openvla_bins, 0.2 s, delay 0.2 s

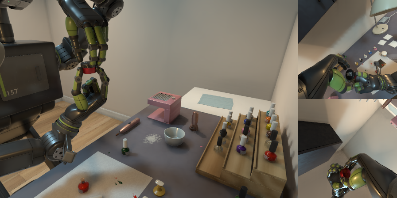R -149 -69 452, 3 -92 -39, 83 -19 52, 24, tips 17 26 124, 24 66 125, 5 65 125, -10 43 55, -22 42 50. L -150 -98 439, -1 91 41, -80 -25 54, 45, tips 15 -17 124, 24 -77 125, 6 -76 126, -10 -40 66, -21 -39 60. Camera 417, 2 -93 -38

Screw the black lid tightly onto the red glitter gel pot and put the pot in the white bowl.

128 128 128 128 128 128 25 128 128 128 128 128 128 128 128 128 128 128 128 128 128 128 128 129 128 128 128 128 119 128 128 128 128 128 128 128 128 128 128 128 128 128 128 128
